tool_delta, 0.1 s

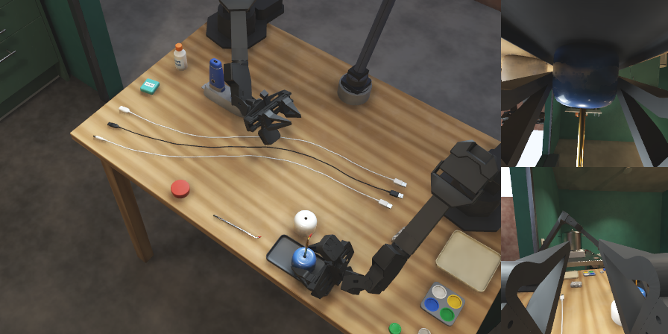R 107 1036 867, 64 -39 -66, -72 -2 -69, 32. L 129 1224 581, -69 49 54, -61 1 -79, 66. Camera 1257, 0 82 57, 100 0 0

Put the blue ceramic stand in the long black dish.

R500500500500500500500 L496500489500500500500
